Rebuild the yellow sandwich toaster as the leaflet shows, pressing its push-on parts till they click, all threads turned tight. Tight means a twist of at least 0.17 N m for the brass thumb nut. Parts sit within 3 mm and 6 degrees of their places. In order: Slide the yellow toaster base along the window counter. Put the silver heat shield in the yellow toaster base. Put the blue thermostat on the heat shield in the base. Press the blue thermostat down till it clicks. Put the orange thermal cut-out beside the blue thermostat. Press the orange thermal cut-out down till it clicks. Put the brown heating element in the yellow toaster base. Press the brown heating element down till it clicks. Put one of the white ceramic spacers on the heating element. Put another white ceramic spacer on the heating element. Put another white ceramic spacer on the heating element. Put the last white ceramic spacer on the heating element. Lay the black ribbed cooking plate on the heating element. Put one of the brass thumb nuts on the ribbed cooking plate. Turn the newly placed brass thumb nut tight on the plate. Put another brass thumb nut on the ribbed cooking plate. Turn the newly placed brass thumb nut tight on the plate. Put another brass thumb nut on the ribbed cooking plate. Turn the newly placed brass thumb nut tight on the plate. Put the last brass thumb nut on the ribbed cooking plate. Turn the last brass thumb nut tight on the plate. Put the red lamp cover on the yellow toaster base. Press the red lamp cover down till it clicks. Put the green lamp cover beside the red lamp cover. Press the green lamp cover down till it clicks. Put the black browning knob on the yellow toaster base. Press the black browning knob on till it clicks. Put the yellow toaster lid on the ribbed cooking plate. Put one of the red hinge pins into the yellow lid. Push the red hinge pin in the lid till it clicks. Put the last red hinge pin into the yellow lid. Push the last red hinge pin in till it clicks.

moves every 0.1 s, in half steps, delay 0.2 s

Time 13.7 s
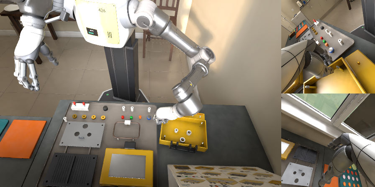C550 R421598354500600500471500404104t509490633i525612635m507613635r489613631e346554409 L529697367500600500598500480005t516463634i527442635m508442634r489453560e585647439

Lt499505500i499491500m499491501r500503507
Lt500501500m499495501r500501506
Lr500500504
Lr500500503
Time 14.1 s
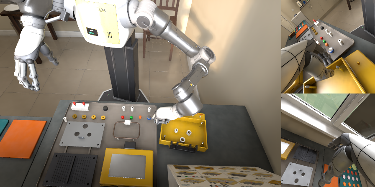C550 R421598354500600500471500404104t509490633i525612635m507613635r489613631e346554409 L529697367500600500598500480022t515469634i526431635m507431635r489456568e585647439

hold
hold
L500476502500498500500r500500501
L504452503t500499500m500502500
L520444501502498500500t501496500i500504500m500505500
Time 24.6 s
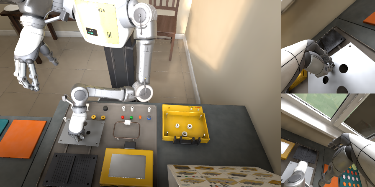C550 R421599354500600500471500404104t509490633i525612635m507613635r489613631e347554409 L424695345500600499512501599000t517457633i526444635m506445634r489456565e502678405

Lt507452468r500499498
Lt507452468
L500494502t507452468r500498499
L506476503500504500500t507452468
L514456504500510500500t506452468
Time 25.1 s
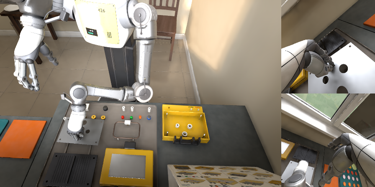C550 R421598354500600500471500404104t509490633i525612635m507613635r489613631e347554409 L424693345500600499512501599000t517457633i526444635m506445634r489455561e501677403

L527444506500522500500t506452468
L541444508500530500500t506452468
L549450511500536500500t506452468
L553460512500538500500t506452468
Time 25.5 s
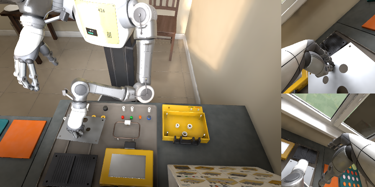C550 R421599354500600500471500404104t509490633i525612635m507613635r489613631e347554409 L427685345500600499521501598000t517457633i526444635m506445634r489453560e504676401

L553472512502538500500t506452468
L555482512502536500500t506452468e581480498
L555490510502536500500t506452468e585478503
L555494510502538502500t506452468e584480509
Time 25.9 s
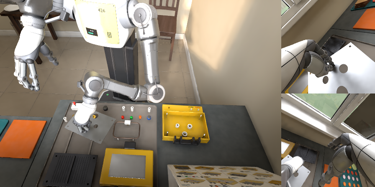C550 R421598354500600500471500404104t509490633i525612635m507613635r489613631e347554409 L438677347499600499546501589000t517457633i526444635m506445634r489453560e519673399

L555498512500538502500t506452468
L555498512500538500500t506452468
L555498512502538500500t506452468
L555498512502536500500t506452468m499521487
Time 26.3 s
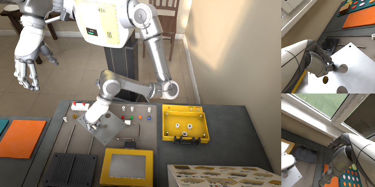C550 R421599354500600500471500404104t509490633i525612635m507613635r489613631e347554409 L449676350498600499569501572000t517457633i526444635m506445634r489453560e537669401

L553498510502536500500t506452468
L553498512502538500500t506452468
L553498512500538500500t505453468
L555498512500536500500t505453468m499521486
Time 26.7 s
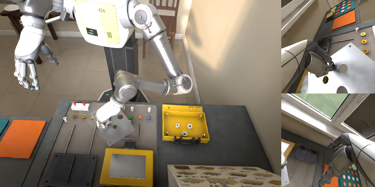C550 R421598354500600500471500404104t509490633i525612635m507613635r489613631e347554409 L463676352498600500588501547000t517457633i526444635m506444634r489453560e557659404

L555498510502536500500t505453468
L555498510502536500500t505453468i492528484
L553498510502538500500t505453468
L553498512502538500500t505453468e529468506
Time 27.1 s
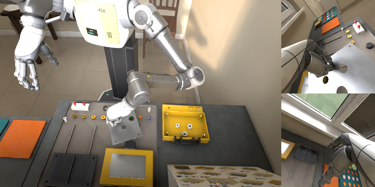C550 R421598354500600500471500404104t509490633i525612635m507613635r489613631e347554409 L475676354498600501598502521000t517457633i526444635m506444634r489453560e569649407

L553498512502536500500t505453468i492528484e524470504
L553498512500538500500t505453468e522470501
L555498510500538500500t505453468
L555498510502538498500t505453468
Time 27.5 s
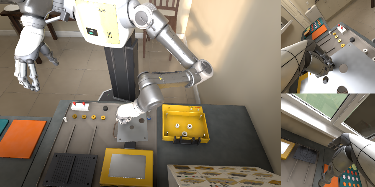C550 R421599354500600500471500404104t509490633i525612635m507613635r489613631e347554409 L485676356497600502600503497000t517456633i525444636m506444634r489453560e574644409

L555498512502536498500t505453468
L553498512502536498500t505453468
L553498512502538498500t505453468
L555498510500538498500t504453468
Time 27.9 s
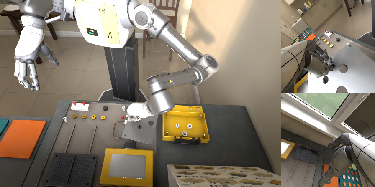C550 R421598354500600500471500404104t509490633i525612635m507613635r489613631e347554409 L497676358497600502595503469000t517457633i526444635m506444634r489453560e578638410

L555500512500538498500t504453468
L553500512502538498500t504453468
L553498512503538496500t504453468
L553498512501538496500t504453468e507470491
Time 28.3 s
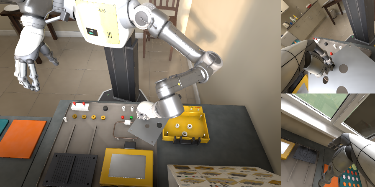C550 R421599354500600500471500404104t509490633i525612635m507613635r489613631e347554409 L508676360498600503583503444000t517457633i526444635m506444634r489453560e581633410

L555498512501538496500t504453468e514448488
L555498512502536498500t504453468e514438486
L555498512502536498500t504453468e510446487
L553498512500538498500t504453469e508450489
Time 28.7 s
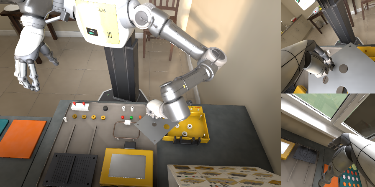C550 R421599354500600500471500404104t509490633i525612635m507613635r489613631e347554409 L521676363500600504561503421000t517457633i526444635m506444634r489453560e584622408

L553496512500538498500t504453469e507448491
L553496512500536498500t504453469e505454493
L553496512500538498500t504453469e505456495
L552498514500538500500t504453469e505454497
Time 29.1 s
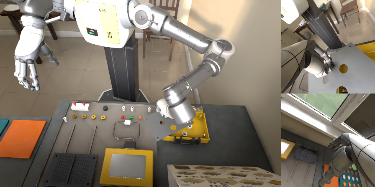C550 R421599354500600500471500404104t509490633i525612635m507613635r489613631e347554409 L532676364500600504540504408000t517457633i526444635m506444634r489453560e586613407

L556500515500538500500t504453469e504454499
L562506516500536498500t503453469
L570520517500534498500t503453469
L570534517500530498500t503453469m499520487
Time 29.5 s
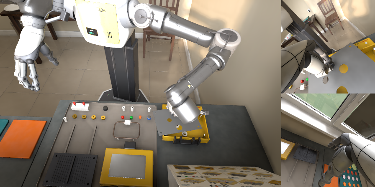C550 R421598354500600500471500404104t509490633i525612635m507613635r489613631e347554409 L544676367501600504512504401000t517457633i526444635m506444634r489453560e588602407

L549544511500520498500t503453469
L521546507t503453469
L504528503498502498500t503453469
L498508502t503453469
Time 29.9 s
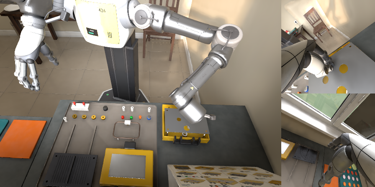C550 R421598354500600500471500404104t509490633i525612635m507613635r489613631e347554409 L558683369503600505491505401000t517457633i526444635m506444634r489453560e589601411

L497498504498500500500t503453469
Lt503453469
Lt503453469
L498498502t503453469
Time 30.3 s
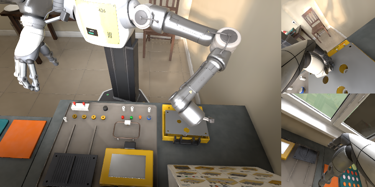C550 R421599354500600500471500404104t509490633i525612635m507613635r489613631e346554409 L558688369503600504490505401000t517457633i526444635m506444634r489453560e589604411

L495500503502498502500t503453469
L495500505t503453469
L497498504t502453469
Lt502453469
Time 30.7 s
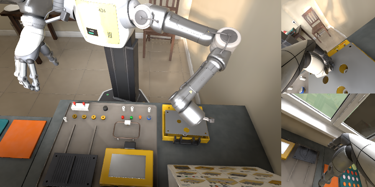C550 R421599354500600500471500404104t509490633i525612635m507613635r489613631e347554409 L558688370502600505491505401000t517457633i526444635m506444634r489453560e589604411

Lt502453469
Lt502453469
Lt502453469
L497496504t502453469
Lt502453469
L497496504t502453469
Lt502453469
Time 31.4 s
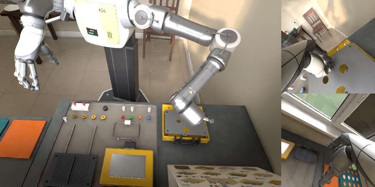C550 R421599354500600500471500404104t509490633i525612635m507613635r489613631e346554409 L558688370502600505491505401000t517457633i526444635m506444634r489453560e589604411

Lt502453469
Lt502453469
L500498502t502453469
L500500500t502453469
L500500500t501453469
L500500502t501453469
L500502502t501453469
